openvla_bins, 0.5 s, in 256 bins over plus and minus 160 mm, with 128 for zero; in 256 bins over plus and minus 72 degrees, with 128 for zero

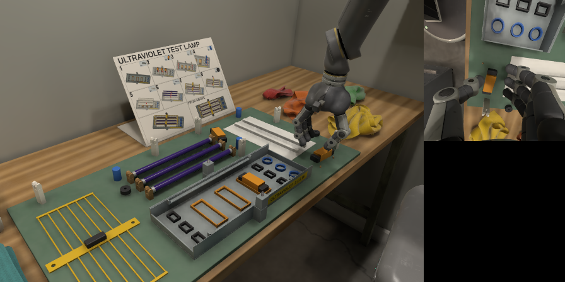R 309 -5 967, -6 85 53, -76 -38 52, 42, tips 0 -33 176, 30 31 179, 0 32 179, -30 32 178. Base. Camera 565, 1 -86 -50

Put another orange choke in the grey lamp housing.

150 129 146 128 146 138 71 128 128 128 128 128 128 128 128 128 128 128 128 128 128 128
